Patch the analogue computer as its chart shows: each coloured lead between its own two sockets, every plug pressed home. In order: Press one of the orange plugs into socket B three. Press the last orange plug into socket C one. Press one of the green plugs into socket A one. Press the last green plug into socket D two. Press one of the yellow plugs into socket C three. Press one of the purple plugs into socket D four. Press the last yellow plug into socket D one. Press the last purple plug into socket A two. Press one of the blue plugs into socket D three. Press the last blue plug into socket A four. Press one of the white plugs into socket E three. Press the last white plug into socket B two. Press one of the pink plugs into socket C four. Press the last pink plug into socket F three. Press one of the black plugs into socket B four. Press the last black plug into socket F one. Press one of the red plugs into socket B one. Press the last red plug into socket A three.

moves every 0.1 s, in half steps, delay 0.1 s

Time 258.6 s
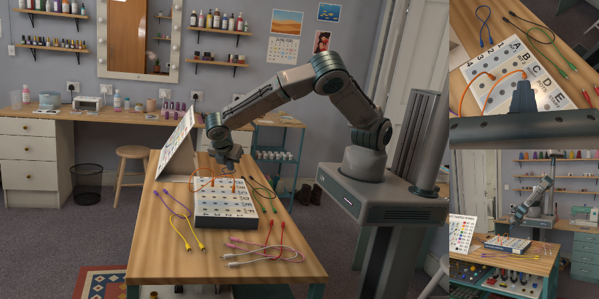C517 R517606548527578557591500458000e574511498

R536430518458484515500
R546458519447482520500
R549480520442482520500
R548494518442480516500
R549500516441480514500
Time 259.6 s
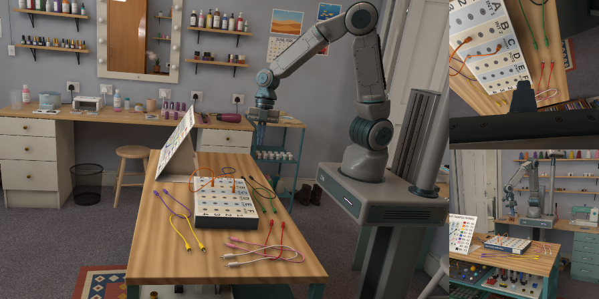C517 R543591557497594466600499491000e599478547

R555524519438478502500
R550544517444482500538
R540564516452484498500
R530578512464488498500
R521586508477492497500
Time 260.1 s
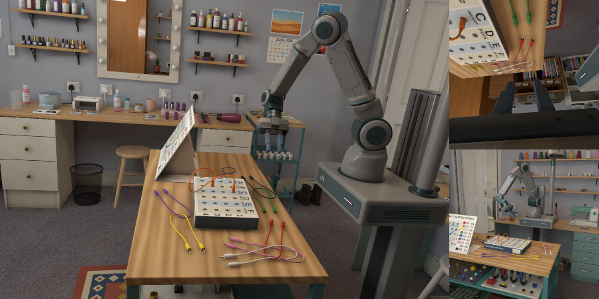C517 R556599561505568427600500507038e580488559

R513590506487496498500
R506592503495498499500
R502594503497498499500
R501594502
R499586503500500500500e462564527
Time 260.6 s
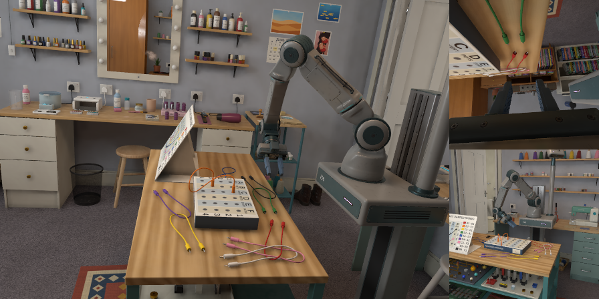C517 R560625562509558419599500511038e558513574

R498570501500500500500e470556520
R500548500
R500524500
hold
hold
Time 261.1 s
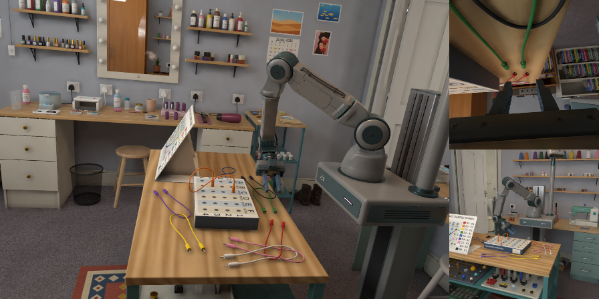C517 R561638562509558419599500511038e553523577

hold
R499516479500500500490
R502530457
R503540442499498498500
R503542445
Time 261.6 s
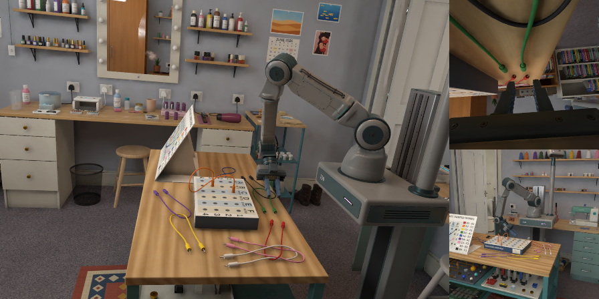C517 R561642556509558419599500511028e551524576

R501542462
R501538481
R499530494
R499522498
R498514501
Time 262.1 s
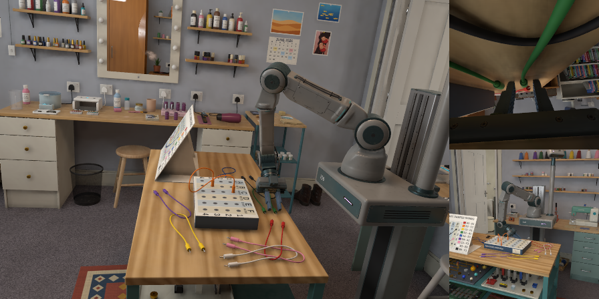C517 R562651549510557418599500512028e547533574

R498510501503500501472
R498510501503500501500
R496510500
hold
hold
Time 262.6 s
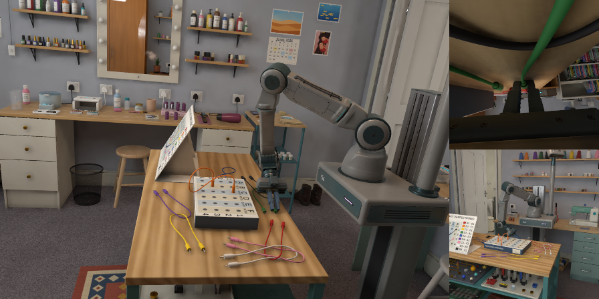C517 R562651549511557418599499512010e547533575

hold
R494480497504500502500
R492446495508500505500
R496414493510498506500e545392458
R498398492515494505500e563376442
R497388490519490505500e587362428
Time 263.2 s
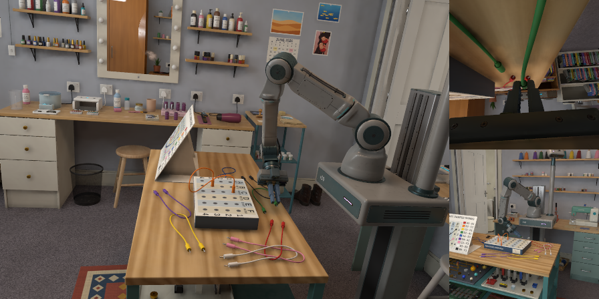C517 R561637549509562422599502513010e556513566

R498380489525486506500
R499378487528482509500
R495380484533480513500
R491382480536480518500
R489384477535480524500
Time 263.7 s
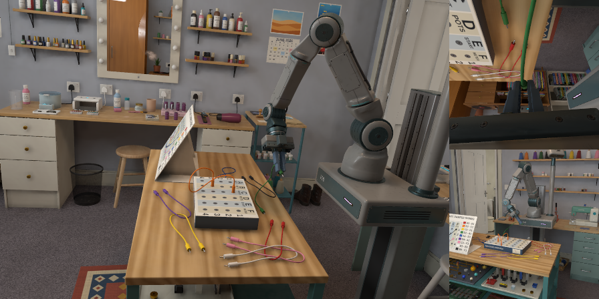C517 R561604545512582443596506529010e594480547

R488388475532482527500
R485394474531484528500
R484402477528486528500
R483412480527490526500
R486424485523496524500
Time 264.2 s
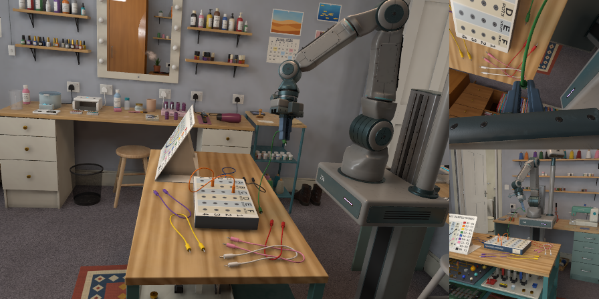C517 R558575538496595470587519547010e635472553

R488434488521498520500
R489436493518502519500
R487436498518504522500
R487438510518510522500
R488442523518518522500
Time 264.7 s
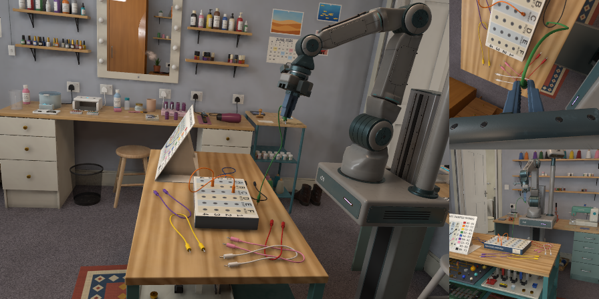C517 R555556537475596489582527550010e651474557

R490460546517528518500
R491482568516534511500
R492504581516538504500
R493520587516542500500
R496530588514542496500e497496483
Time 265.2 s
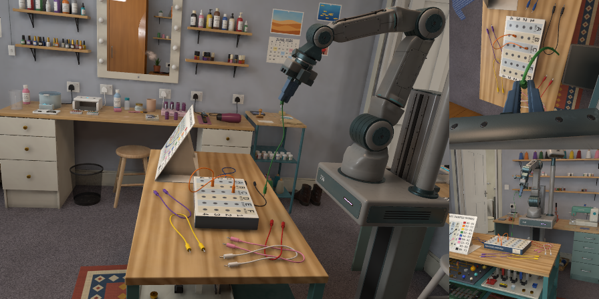C517 R553549553465593513591530529010e656475552

R499532589516540495500
R497532590516538495500
R498532587514538496500
R497534585514536496500
R493538583516534495500
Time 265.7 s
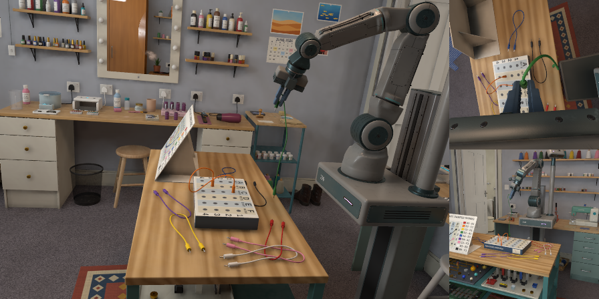C517 R554557576477591535597525498010e645473548

R484548575515530494500
R473556565514524492500
R458568548515516489500
R446578527512508488500
R431588506512500488500
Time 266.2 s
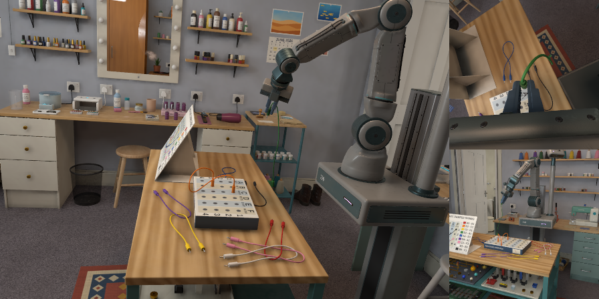C517 R547571594494586550596519479010e618473551

R424594489510492489500
R419598473509488492500
R419598464509486495500
R427602462506488494500
R439604467504490491500
